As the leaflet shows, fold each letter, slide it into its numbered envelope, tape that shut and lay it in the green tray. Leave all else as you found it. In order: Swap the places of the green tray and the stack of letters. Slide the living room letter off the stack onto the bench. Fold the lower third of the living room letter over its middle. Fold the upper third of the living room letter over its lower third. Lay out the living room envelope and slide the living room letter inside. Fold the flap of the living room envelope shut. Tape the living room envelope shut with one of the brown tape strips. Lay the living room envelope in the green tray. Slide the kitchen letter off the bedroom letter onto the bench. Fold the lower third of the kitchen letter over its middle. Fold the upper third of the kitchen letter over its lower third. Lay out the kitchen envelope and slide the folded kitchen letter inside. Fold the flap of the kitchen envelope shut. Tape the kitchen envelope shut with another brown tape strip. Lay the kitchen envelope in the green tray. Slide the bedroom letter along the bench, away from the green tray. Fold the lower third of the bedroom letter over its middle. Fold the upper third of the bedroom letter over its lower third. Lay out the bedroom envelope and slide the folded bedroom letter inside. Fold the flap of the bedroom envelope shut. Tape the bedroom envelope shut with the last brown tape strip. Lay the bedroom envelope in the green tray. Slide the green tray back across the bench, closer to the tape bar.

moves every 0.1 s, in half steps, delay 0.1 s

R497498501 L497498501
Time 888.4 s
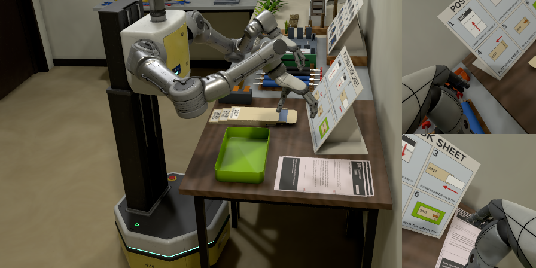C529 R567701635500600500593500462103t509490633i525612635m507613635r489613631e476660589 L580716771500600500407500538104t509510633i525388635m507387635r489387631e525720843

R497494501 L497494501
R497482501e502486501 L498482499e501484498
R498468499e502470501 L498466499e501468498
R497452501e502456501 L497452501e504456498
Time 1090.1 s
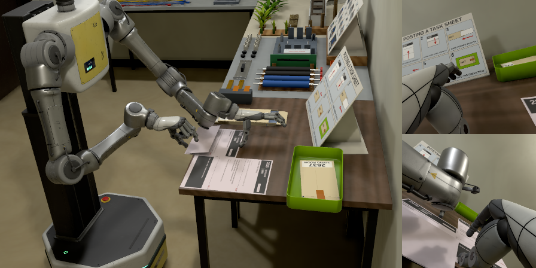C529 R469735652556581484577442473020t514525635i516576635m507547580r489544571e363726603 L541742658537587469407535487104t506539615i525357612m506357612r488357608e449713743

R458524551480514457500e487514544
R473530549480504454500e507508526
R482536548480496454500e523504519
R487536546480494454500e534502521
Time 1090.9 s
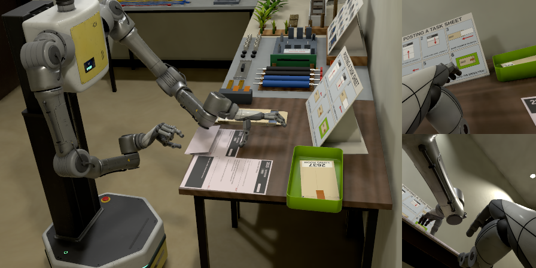C529 R459744669588529463527404488020t514525635i516576635m507547580r489544571e367730620 L541742658537587469407535487104t506539614i525357612m506357612r488357608e449713743

R527518524489496476500
R540506509496498491500
R529500499 Lt500501499
R510500499
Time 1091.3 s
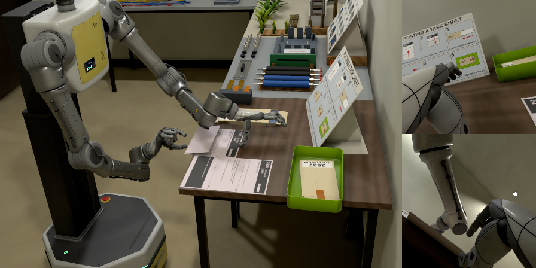C529 R462748676593503464503400499020t514525635i516576635m507547580r489544571e377730629 L541742658537587469407535486104t506539614i525357612m506357612r488357608e449713743

hold
hold
hold
R512498496498500499500t501503500i500498500
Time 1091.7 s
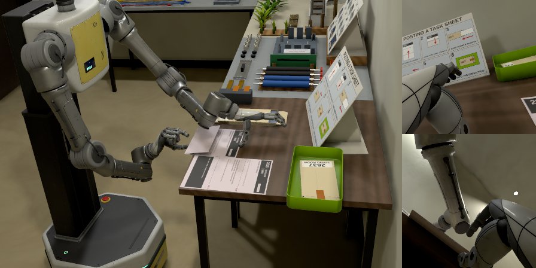C529 R465748675593504465503400498020t514525635i516576635m507547580r489544571e378729630 L541742658537587469407535487104t506539614i525357612m506357612r488357608e449713743

R525496494498500496500t501506500i500495500
R532496494499500494500t501506500
R529496495499500494500t501506500i500495500
R518498495t501505500i500495500
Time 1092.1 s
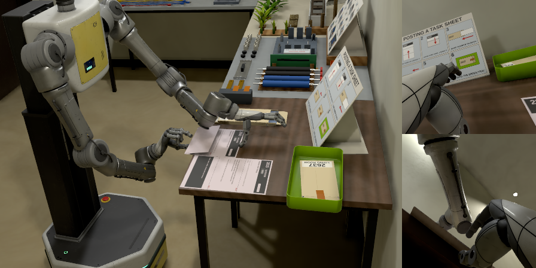C529 R469748675594501465501400499013t515530635i517572636m507547580r489544571e381729631 L541742658537587469407535487104t506539614i525357612m506357612r488357608e449713743

Rt501505500i500495500
Rt501505500i500495500
Rt501505500i501494500
Rt501505500i501494500
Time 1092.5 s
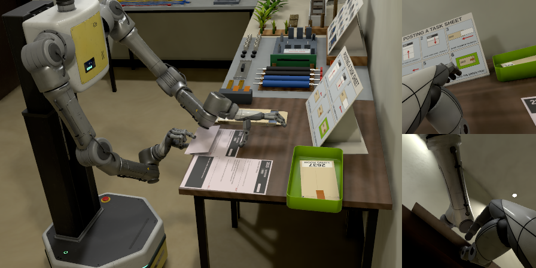C529 R472748674593500464500400500004t516536635i517566636m507547580r489544571e383728631 L541742658537587469407535487104t506539614i525357612m506357612r488357608e449713743

Rt501505500i501494500
Rt501505500i501494500
Rt501505500i501494500
Rt501507497i501493497r500500499
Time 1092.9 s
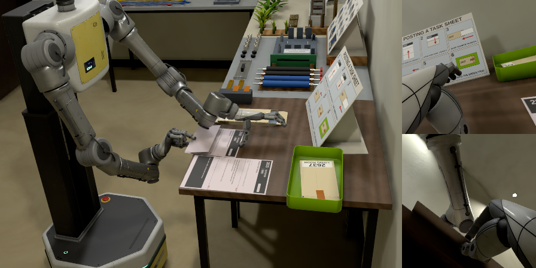C529 R472748674593500465500400500000t517542635i518560636m507547580r489544571e383728631 L541742658537587469407535487104t506539614i525357612m506357612r488357608e449713743

Rt502519492i503481491m500500497r500500497 L499500502
Rt504531484i506471483 L508492505
Rt504532483i507469482m500500496r500500497 L520484510
Rt504532483i507469482m500500497r500500497 L525476513
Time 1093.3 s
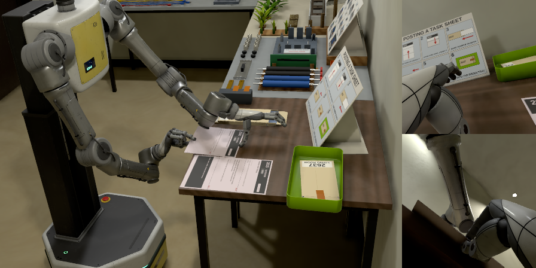C529 R472748674593500465500400500000t518544634i518557635m507547577r489544569e383728631 L542741658537587469407535487104t506539614i525357612m506357612r488357608e450712743

Rt504532483m500500497r500500497 L523474512
Rt504532484m500500497r500500497 L514482509t500501500
R497496501t504531484m500500497r500501497 Lt500500501
R498484499499500497500t504532484m500500497r500501497 Lt500500499
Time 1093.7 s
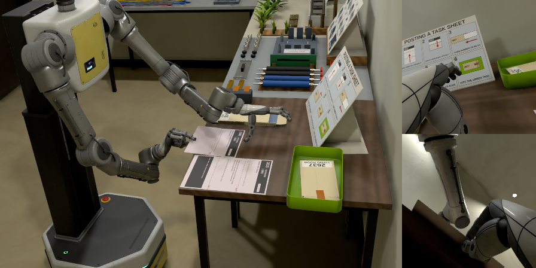C529 R472748674593500465500400500000t518545634i518557635m507547574r489544565e383728631 L546738660538587469407535487104t506539615i525357612m506357612r488357608e452710744

R500472500497500493500t504532484m500500497r500501497 L498498499t500501499
R500464500495500492500t504532484m500500497r500501497
R500464500497500493500t503532484m500501497 L494498501
R499464497498500492500t503532484r500501499 L475498506
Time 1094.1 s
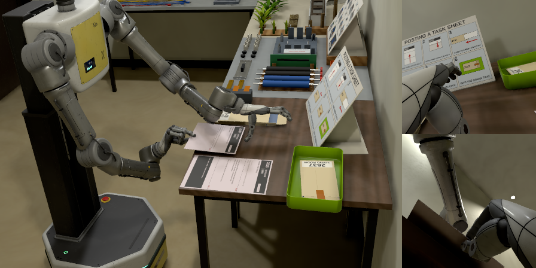C529 R472743674593496465497400502000t518545634i518556635m507547570r489545562e384728629 L547737660538587469407535487104t506539615i525357612m506357612r488357608e452710744

R498466499498500492500t503532484r500501499 L455498512
R497478501t503532484 L444498514e476520527
R499494502t503532484 L448498512
R500512500500498500500t503532484 L467500507
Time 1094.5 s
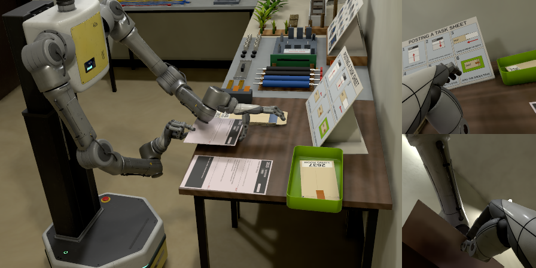C529 R472737674593492465493400503000t518545634i518556635m507548568r489546560e385727626 L541737662538587469407535487104t506539615i525357612m506357612r488357608e448714748

R505526496502500504500t503531484 L481498504t499506495
R509532494503500507500t503531484 L479482503t499511492
R509534496502500508500t503532484 L468466506t499513490
R509532496504500509500t504532483 L454458509t499516488
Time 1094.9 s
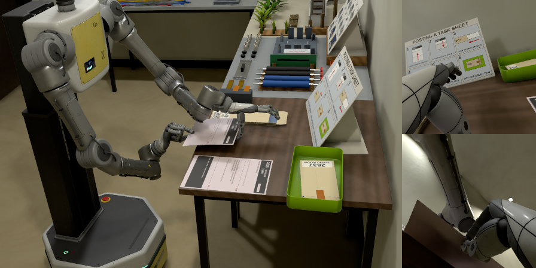C529 R471741674594494465494400502000t518544634i518556635m507548568r489546560e384728628 L535736664538587469408535486104t507529622i525357612m506357612r488357608e447715750

R512528496504502509500t504533483 L446460511t498518486
R514516492t504535483 L439472511t498519484e482512521
Rt504535483 L444476514t499509491e482510521
Rt504534483 L441488515e474514519
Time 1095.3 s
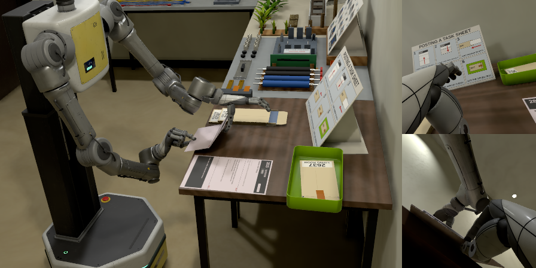C529 R472747674594499465499400500000t517542634i518554634m507548568r489546560e384728631 L526728666538587469407535486104t506540614i525357612m506357612r488357608e444717754

Rt504534483 L441498515e469518518
Rt504534483 L441512515e465520518
Rt504534483 L445520512e464518520
Rt504534483 L453530510
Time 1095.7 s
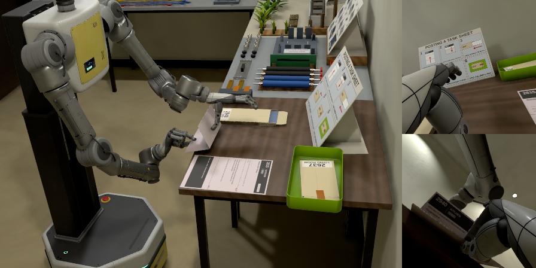C529 R472747674594500465500400500000t517543634i518554634m507548568r489546560e384728631 L514728669538587469408536486104t506540614i525357612m506357612r488357608e437721758

Rt504534483 L461534509
Rt504534483 L476522504
Rt504534483 L490506501
Rt504534483
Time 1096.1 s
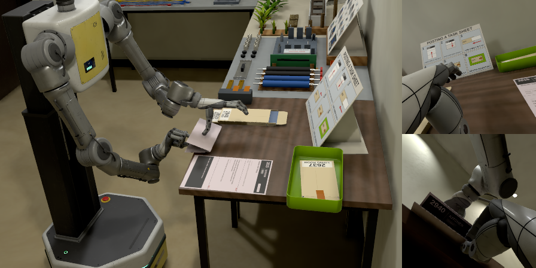C529 R472747674594500465500400500000t517543634i518555634m507548568r489546560e384728631 L506733671538587469408536486104t506540614i525357612m506357612r488357608e430724761

Rt504534483i506470483
Rt503526489i505477488
Rt501509497i502492497 Lt499509492
Rt500499500i500500499
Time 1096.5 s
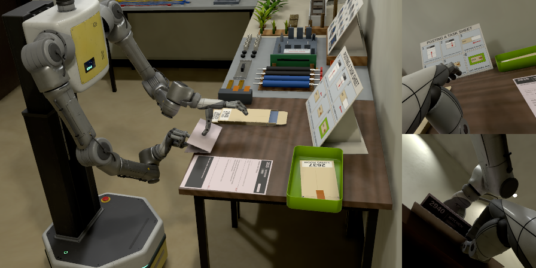C529 R472748674594500465500400500000t517543634i518555634m507548568r489546560e384728631 L506734671538587469407535487104t506540614i525357612m506357612r488357608e430724761

Rt500499500
Rt500499500i500500499
hold
Rt500498499i500502500
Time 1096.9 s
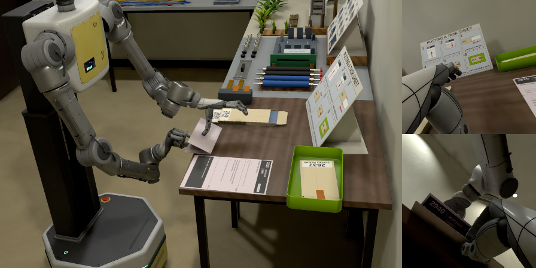C529 R472747674594500465500400500000t517541634i518557634m507548568r489546560e384728631 L506734671538587469407535487104t506540614i525357612m506357612r488357608e430724761

Rt499493499i499508500m500499503r500499503
Rt498488499i498514501m500500505r500499505
Rt498488500i498515501m500497506r500499507 Lt499508493
Rt499491500i499511501m499499507r500499506
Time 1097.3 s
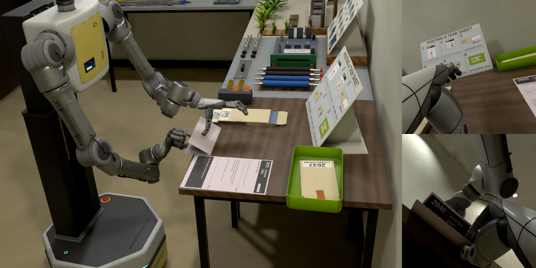C529 R472747674594500465500400500005t516534634i517564634m507548571r489545563e384728631 L506733671538587469407535487104t506540614i525357612m506357612r488357608e430724761

Rt499496501m499500506r500499505
Rr500499504
Rm500500503r500499503
R494498501m500500502
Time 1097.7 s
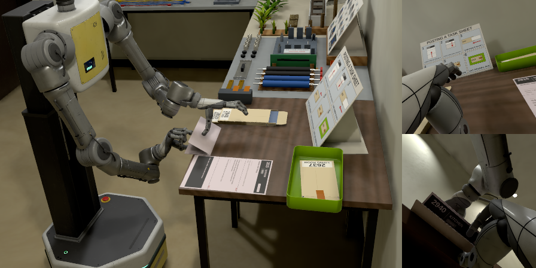C529 R472747674594500465500400500019t514525634i517576635m506547578r489544570e384728631 L506733671538587469407535487104t506540614i525357612m506357612r488357608e430724761

R478498505
R459498509500498500500 Lt499507493
R447500504500494500500
R446500492500490500500 L497502501
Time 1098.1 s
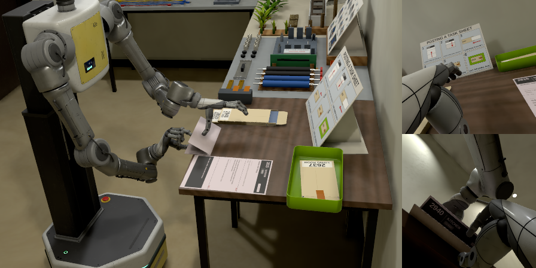C529 R468747675594500465500400500019t514526635i517576635m507547580r489543571e381729630 L506734671538587469407535487104t506540614i525357612m506357612r488357608e430724761

R458500469500480500500 L496516500
R473500445501472498500 L493532500
R482498432499466497500 L491538499
R485498431499466497500 L492534502e490502508
